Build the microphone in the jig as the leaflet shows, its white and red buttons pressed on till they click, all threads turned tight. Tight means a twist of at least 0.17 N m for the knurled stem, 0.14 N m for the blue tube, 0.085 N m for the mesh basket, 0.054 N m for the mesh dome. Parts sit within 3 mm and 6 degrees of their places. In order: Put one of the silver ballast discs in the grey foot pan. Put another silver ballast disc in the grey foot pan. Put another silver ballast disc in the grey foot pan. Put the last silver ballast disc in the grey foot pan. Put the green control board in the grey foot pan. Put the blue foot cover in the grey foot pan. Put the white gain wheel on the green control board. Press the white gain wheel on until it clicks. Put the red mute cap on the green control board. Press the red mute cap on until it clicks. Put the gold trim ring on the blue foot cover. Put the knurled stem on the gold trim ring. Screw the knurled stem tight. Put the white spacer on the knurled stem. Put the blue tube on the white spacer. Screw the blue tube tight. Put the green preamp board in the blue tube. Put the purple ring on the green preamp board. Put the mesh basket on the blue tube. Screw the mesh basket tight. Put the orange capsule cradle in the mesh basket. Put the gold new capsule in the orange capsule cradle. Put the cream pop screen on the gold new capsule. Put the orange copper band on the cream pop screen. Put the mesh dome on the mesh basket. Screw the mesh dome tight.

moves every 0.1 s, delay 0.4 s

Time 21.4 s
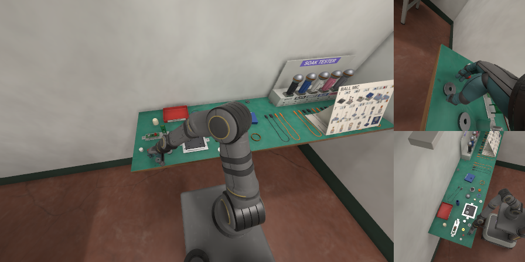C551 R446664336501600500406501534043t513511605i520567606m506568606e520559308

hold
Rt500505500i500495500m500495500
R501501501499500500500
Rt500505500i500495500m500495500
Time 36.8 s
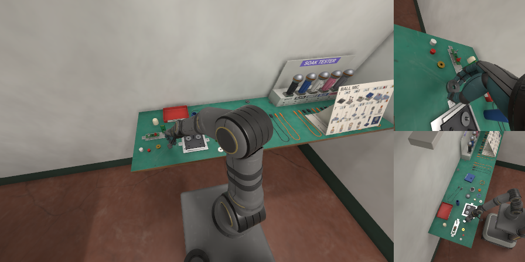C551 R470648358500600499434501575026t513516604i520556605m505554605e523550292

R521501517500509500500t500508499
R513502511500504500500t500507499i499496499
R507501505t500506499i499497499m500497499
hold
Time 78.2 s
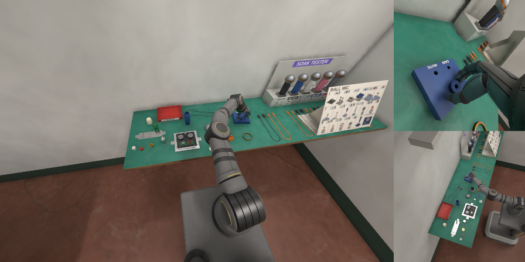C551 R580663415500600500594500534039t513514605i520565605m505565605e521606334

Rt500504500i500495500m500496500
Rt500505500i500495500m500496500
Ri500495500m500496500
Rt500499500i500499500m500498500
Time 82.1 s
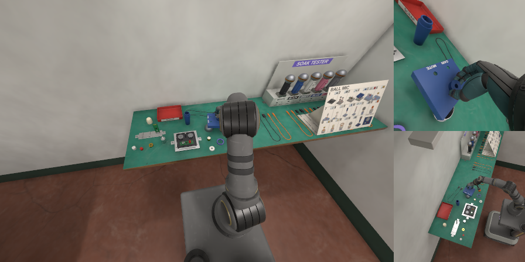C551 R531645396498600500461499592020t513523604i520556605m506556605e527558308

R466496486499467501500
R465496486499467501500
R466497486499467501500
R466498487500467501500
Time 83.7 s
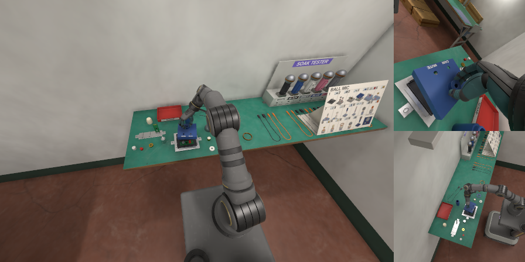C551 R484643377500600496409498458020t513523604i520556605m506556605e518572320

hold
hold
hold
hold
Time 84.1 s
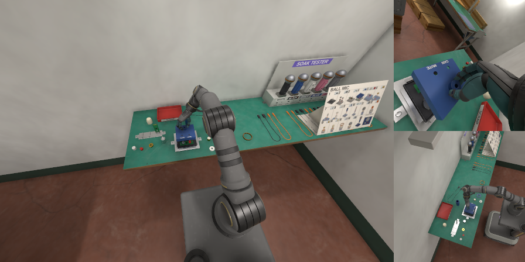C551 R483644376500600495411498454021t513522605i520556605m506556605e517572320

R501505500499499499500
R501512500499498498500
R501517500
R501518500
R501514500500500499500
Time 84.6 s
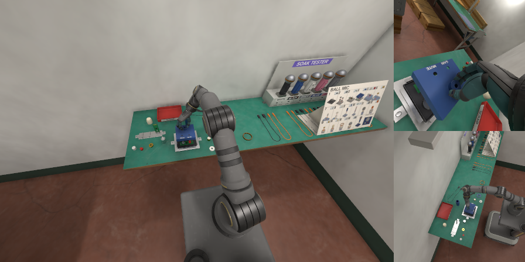C551 R483644376500600495411498454021t513522605i520556606m506556605e517572320

R501510500
R501507500
R501506500
hold
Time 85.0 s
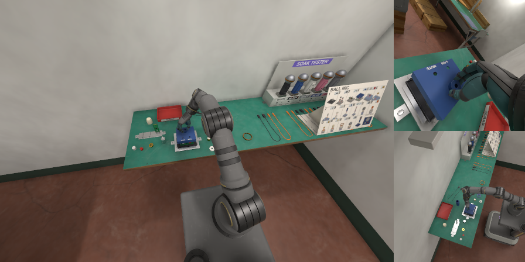C551 R483651376502600494412499452021t513522605i520556606m506556605e516575322

hold
hold
R500504500
R500508500499500500500
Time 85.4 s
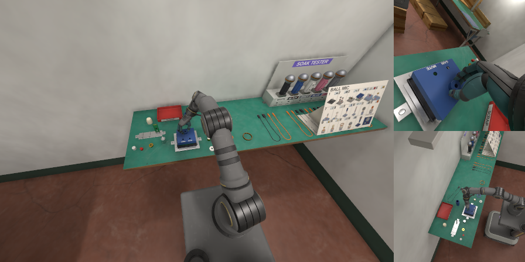C551 R483653376503600495412500452021t513522605i520556606m506556605e516576323

R500511500
R501510500
R501506500
hold
hold
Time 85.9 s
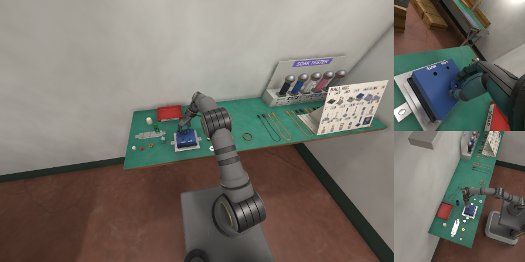C551 R483655376503600494412499452021t513522605i520556606m506556605e516578324

hold
hold
hold
hold
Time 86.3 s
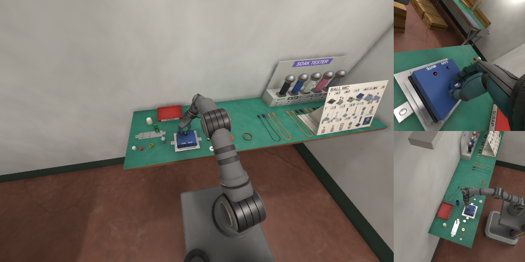C551 R483657376503600494412499453021t513522605i520556606m506556605e516579324

R500502500
R500504500500500499500
R500506500
R501505500
R501503500
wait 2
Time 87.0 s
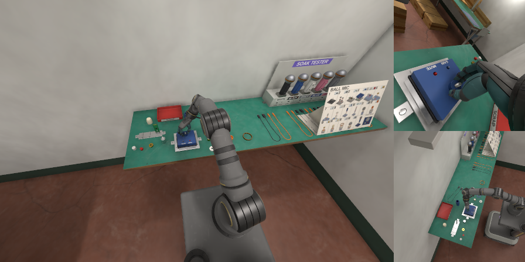C551 R483659376504600494412500453021t513522605i520556606m506556605e515579324

hold
Rt500505499i500497499m500498500
Rt500501500i500499500m500499500
Rt500499500i500501500m500501500
Rt500498500i500502500m500502500
Rt500498500i500503500m500503500
Rt500497500i500503500m500503500
Rt500495500i500506500m500506500
hold
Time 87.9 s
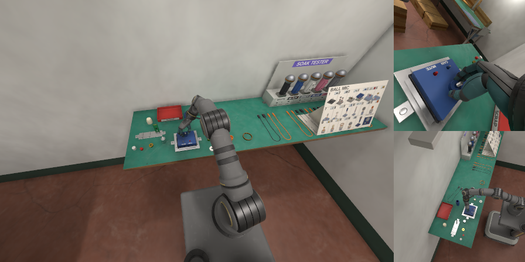C551 R483660376504600494412500453025t513520605i520558606m506558605e515580325

Ri500503499
hold
hold
hold
hold
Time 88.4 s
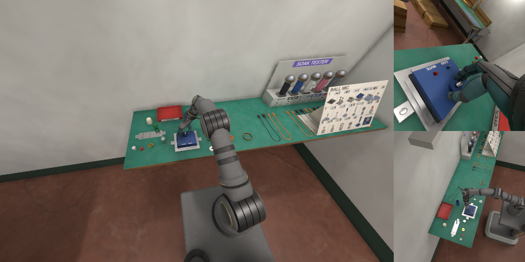C551 R483660376504600494412500453034t513516605i520563606m506563605e515580325

hold
R501491500
R500480500
R496465499500501500500
R488458497500505500500m500499500
R469468492501515501500
R451484488501525501500
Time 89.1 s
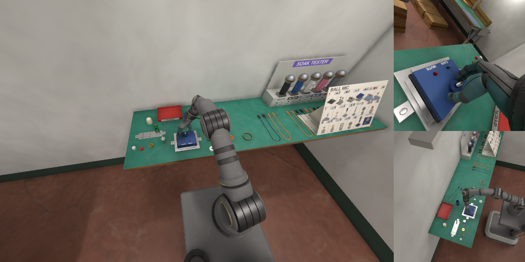C551 R483658376504600494412500453036t513515605i520564605m506564605e516578324

R439496484501531501500e481478472
R436501484502534500500
R435503483502534500500
R436504484502534500500
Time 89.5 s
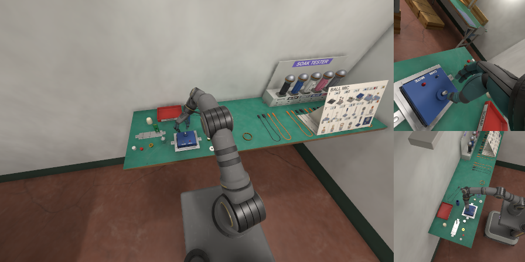C551 R475646374502600494407500463035t513515605i520564605m506563605e514570317

R435508483502534500500
R435512483502534500500
R435518483502534500500
R436522485503534500500e448526466
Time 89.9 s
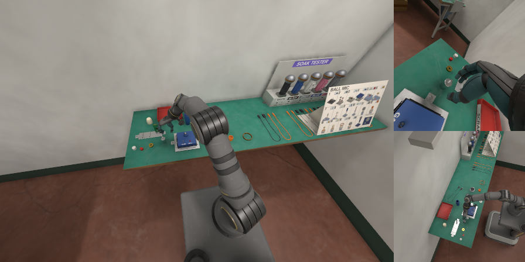C551 R452646368500600495400501505035t513515605i520564605m506563605e506564307

R439522486503532500500
R445519487503528499500
R457514489502521500500
R470510492502515500500
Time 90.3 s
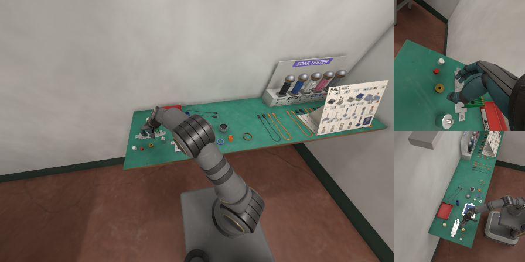C551 R427651362500600497412501547035t513515605i520564605m506563605e491569297

R484505496
hold
R500500500500501500500
hold
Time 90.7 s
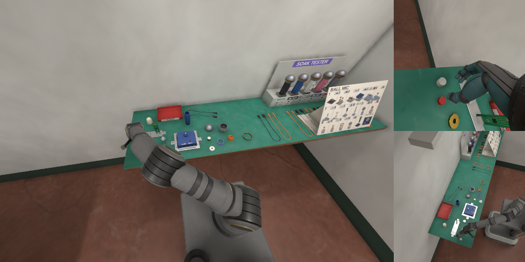C551 R409658358500600499432500574035t513515605i520564605m506563605e477583285

hold
R501500501
hold
hold
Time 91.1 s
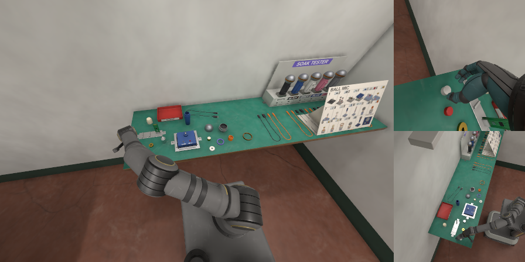C551 R406659357500600500436500577035t513515605i520564605m506563605e475585284

hold
hold
hold
R501499501
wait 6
R501505500t500503499m500499500
R501512499t500511498i500496500m500496499
R501517499t500503499i500499500m500499500
R501518500501500500500t501510498i500495500m500496499
R501516501t500496501i500500501m500501501
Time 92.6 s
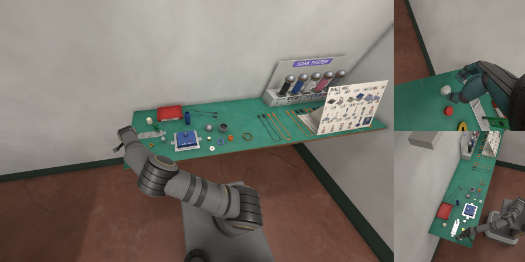C551 R406659357500600500436500577035t513515605i520564605m506563605e475586284

R501512500
R500506500t499493501i500502500
hold
hold
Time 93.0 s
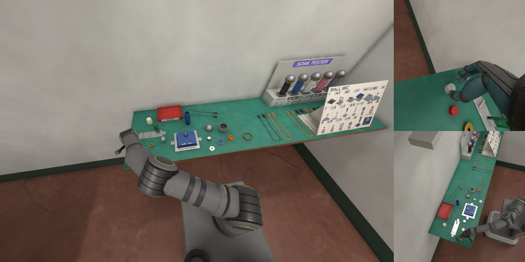C551 R406665357500600500436500577024t513523603i520560605m506560604e474589285

hold
hold
Rt500505500i500495500m500494500
hold
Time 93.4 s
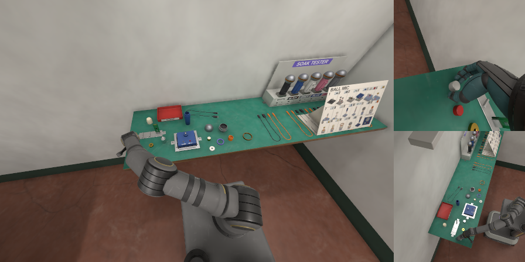C551 R406668357500600501436499577032t512517604i520562605m506561606e474590285

Rt500505500i500495500m500494500
Rt500504500i500495500m500494500
Rt500504500i500495500m500494500
Rt500504500i500495500m500494500
Rt500499500i500495500m500499499
Rt500502500i500499500m500498499
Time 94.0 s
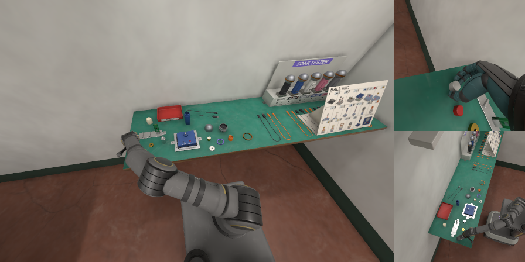C551 R406668357500600501436499577022t513521604i520557605m506555606e474590285

Rt501507498i499498499m499496498
Rt501508498i499499499
R501497500
R501492500t500506499i500497499
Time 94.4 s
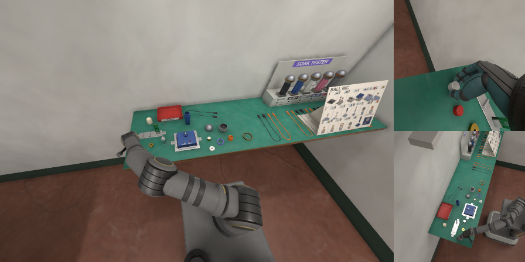C551 R406668357500600501436499577018t512521605i520552606m506552606e474590285

R501486500
R501482501
R501484501
hold
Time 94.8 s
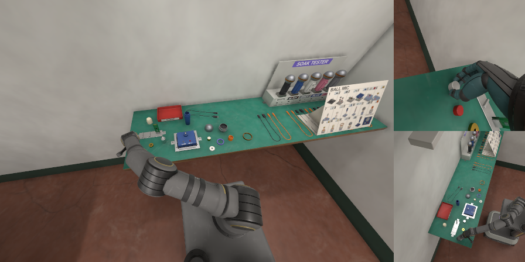C551 R406667357500600501436499577016t513523604i520553605m505551605e474589285

hold
Rt500507498
hold
hold
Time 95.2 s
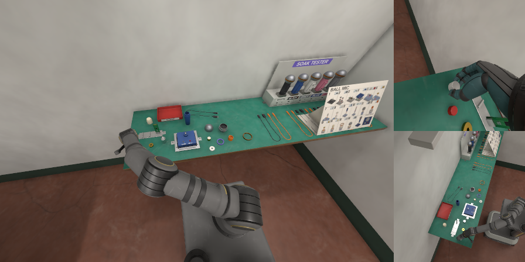C551 R406662357500600501436499577016t513523605i520553605m505551605e475586284

R508497501i499496499
R517494502500501500500
R531489503499502500500
R543486504500503500500e516468495
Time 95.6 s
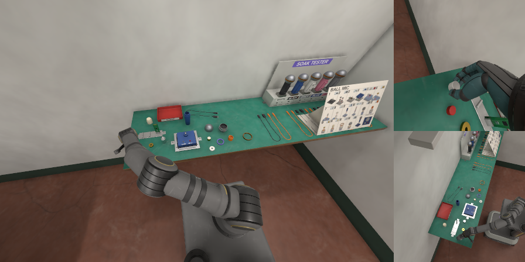C551 R406662357500600501436499577016t513523604i520553605m505551605e475586284

R554483505500504500500e523462496
R560482506500504500500t499507498e528460498
R564481506499504499500t499508498
R565482506499504499500
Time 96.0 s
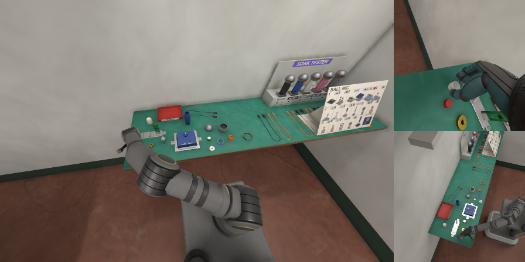C551 R413659357500600500437500578016t513523604i520553605m505551605e479578283

R566486506499504499500m501496499
R566490507500504500500
R567494507500505500500
R566497507500505500500
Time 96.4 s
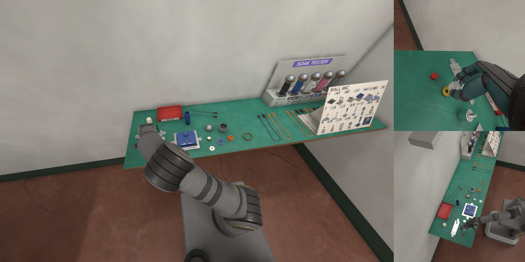C551 R435653359500600500441500581015t512523604i520553605m505551605e491563283

R561498506499504499500
R553498506500503499500
R540499504500502499500t502507498m499495498
R528500503500502500500
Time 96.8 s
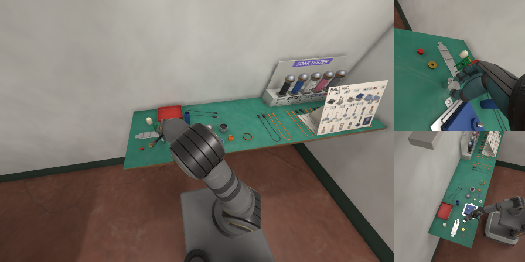C551 R460649362499600501446499584016t512524604i520553605m506551606e507553287

R515500502
hold
hold
hold
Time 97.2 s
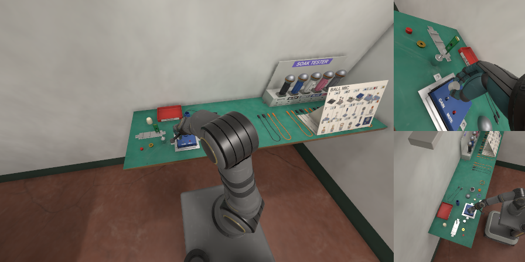C551 R478649363500600501449500586016t512523604i520553605m506551606e517550288

hold
hold
hold
hold
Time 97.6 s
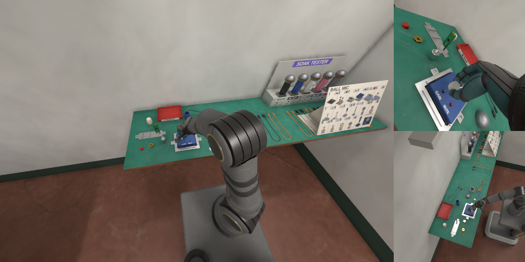C551 R480649364500600500450500587016t513523604i520553605m505551606e518549289

R501504500501500500500
R501509500502500500500
R501512500503500499500t499507499m500496499
R501514500e522504521
R501516500502500500500
R501514500
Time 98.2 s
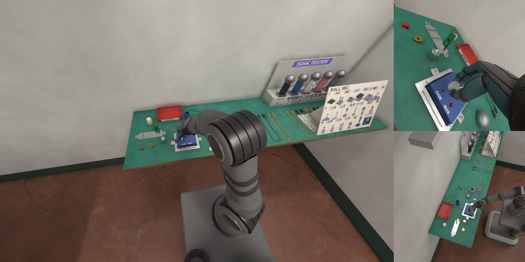C551 R480650364500600502450499587016t513523604i520553605m505551606e520550290

R499509500
R499507500
R500506501
R500505501t501508498m500496498
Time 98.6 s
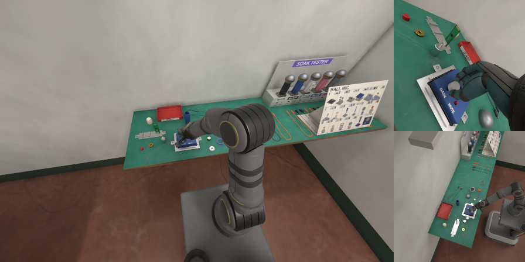C551 R481656363501600504450497587016t512523604i520552605m506551606e527552298

hold
hold
R501500500
hold
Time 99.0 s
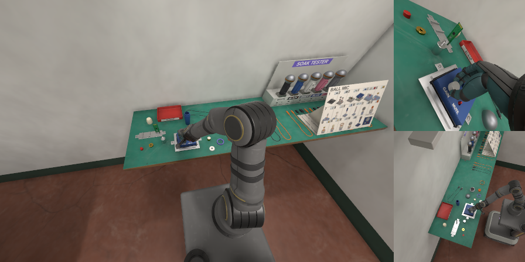C551 R480658364501600504450497587016t512523605i520552605m506551606e529553301

hold
Rt500505499i500498499m500498499
Rt500501500i500499500m500499500
Rt500499500i500501500m500501500
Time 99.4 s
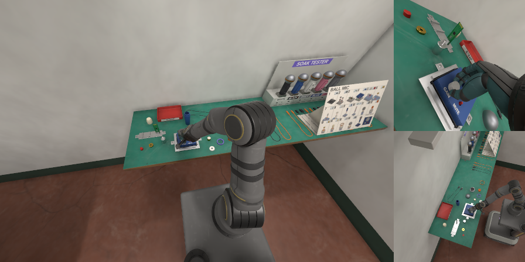C551 R480659364501600504450497587015t512523604i520552605m506551606e529553301

Rt500498500i500502500m500501500
Rt500498500i500502500m500502500
Rt500497500i500503500m500503500
Rt500496500i500504500m500507500
Rt501499500i500504500m500506499
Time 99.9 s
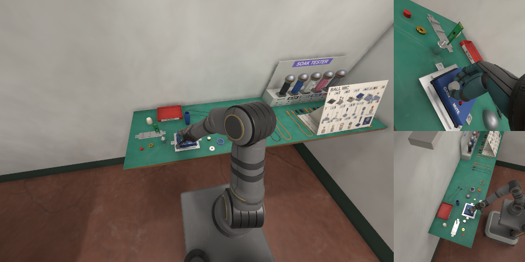C551 R480659364501600504450497587018t512522605i520553605m506552606e529553301

hold
hold
R501498500499500500500
R501495500498500500500
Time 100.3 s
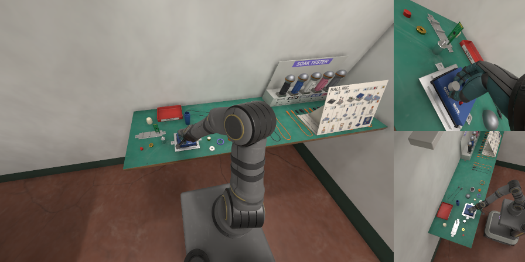C551 R480659364501600504450497587025t512519605i520557605m506557606e529553301

R501493500497500500500
R500491500497500500500
R499490500497500501500
hold
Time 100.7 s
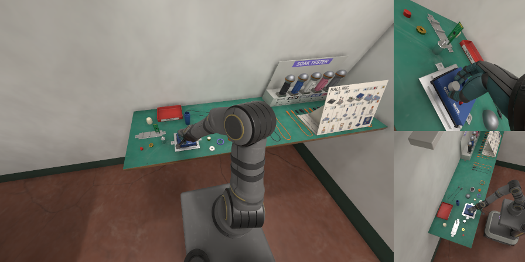C551 R480658363501600504450497587027t513519605i520559605m506559605e528553300

hold
R501499501
hold
hold
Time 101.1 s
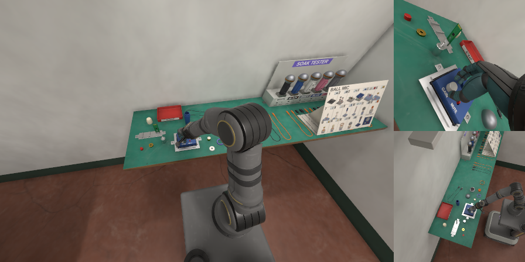C551 R480655363500600500450500587027t513519605i520559605m506559605e523551295

hold
Rt500506500i500496500m499496500
Ri500495500m499495500
Rt500506500i500495500
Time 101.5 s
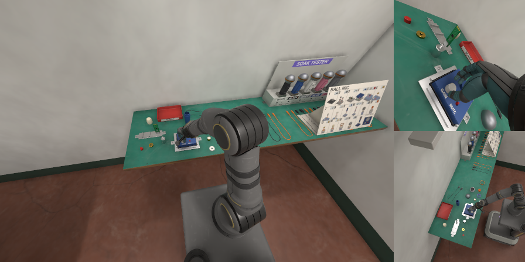C551 R480655363500600500450500587027t513519605i520559605m506559605e522551295

Rt500505500i500495500m500495500
Rt500505500i500495500m500495500
Rt500505500i500495500m500495500
Rt500505500i500495500m500495500
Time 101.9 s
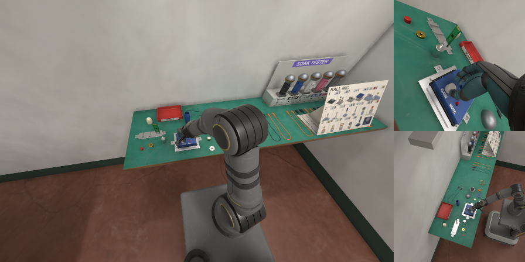C551 R480655363500600500450500587017t513525605i520555605m505555605e522551295

Rt500505500i500495500m500495500
Rt500505500i500494500m500495500
Rt500505500i500494500m500495500
R501501500t500503500i499497500m500499500
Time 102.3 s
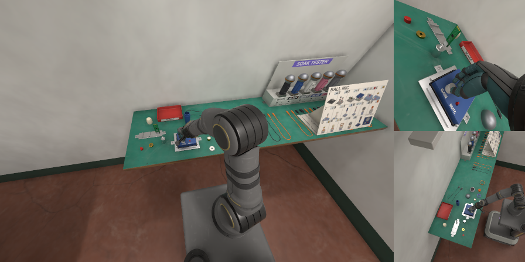C551 R480655363500600500450500587006t513530605i520549605m505550605e522551295

R501504500t500510497i498495498m500496498
R501506500t501518493i497490496m499491496
R501508501t503523489i497489495m499489494
R500510502t503521491m499491496
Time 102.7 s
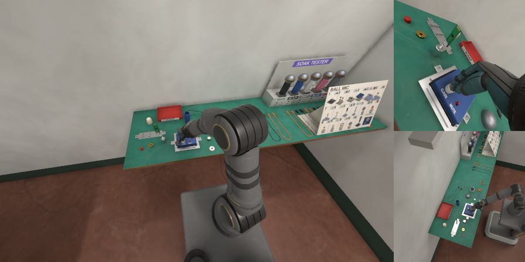C551 R480655363500600500450500587000t513535605i521544606m505544605e522551295

R500512503t503518492i498493497m501494497
R500513503t503520491i498492496m501494497
Rt503516493i498493497m501496498
R500513502t502515493i498494497
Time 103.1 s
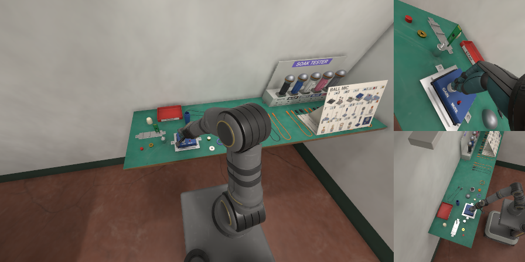C551 R480656363500600500450500587000t512538604i519540605m503539603e525552298

Rt503516492i498493497m501495497
Ri498494497
Rt503518490i497493496m501493496
Rt501508496i498498499m502498499
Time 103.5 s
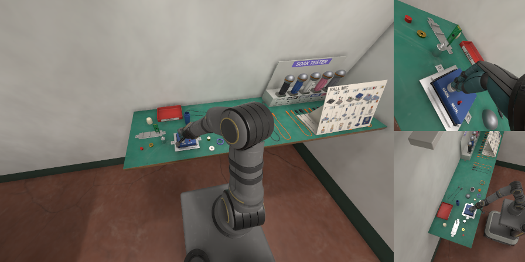C551 R480656364499600501450499587000t512542603i519538604m503539603e526552300

R501510501t504520489i497492496m501493496
R502504501499500498500
R502497501e481497486
R501489502t502517491i498493496m500494497e474495477
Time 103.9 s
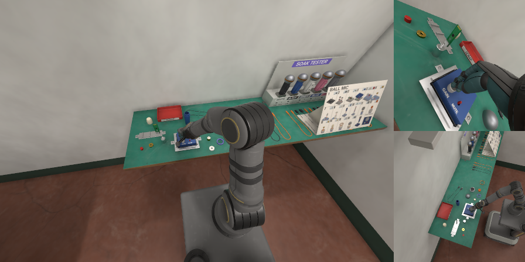C551 R480656364499600501450499587000t512543602i519538604m504538602e526552300

R500481502500500500500t503513493i498493497m500499500e476494474
R500481501i497493497
Rt502511494i496495498
R501497500t501507496i497495497m500499500
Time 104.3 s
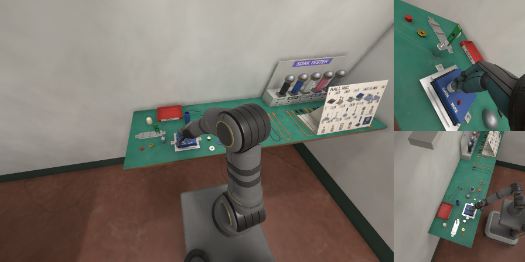C551 R480655363500600499450501587000t512545602i520539604m504534600e521551294

Rt502508496i498493497
R500500500t503509495
Rt501505497i499496499m500502501
Rt500497501i500499500m500506503 B500503500
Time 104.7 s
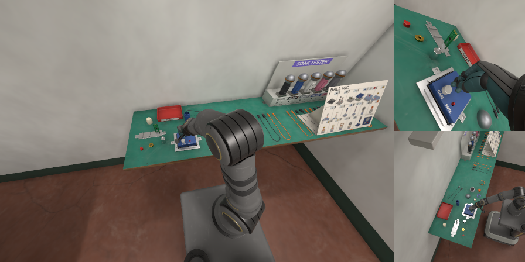C551 R480650363500600500450500586000t512547601i519540605m504534600e518550289

Rt499493502i501501500m500508503 B500511500
Rm500507504 B500524500
Ri501500500 B500538500
Rt498496501 B500549501
